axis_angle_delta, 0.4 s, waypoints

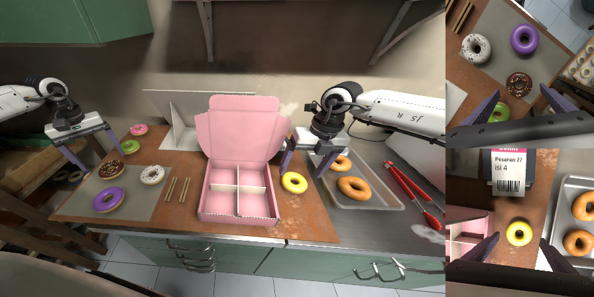R 531 -142 86, 0 0 -100, 20 -98 0, 110. L 399 552 85, 0 0 -100, -84 55 -1, 110. Base. Head 16 42. Camera 151 23 481, 72 20 -67, 27 -96 0

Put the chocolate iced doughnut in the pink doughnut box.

right position: 0.0 0.0 0.0
left position: 0.1 -0.2 -5.4; rotation: 0.85 0.52 0.04 0.6
base: 0.0 0.0 0.0
head: -0.1 0.0
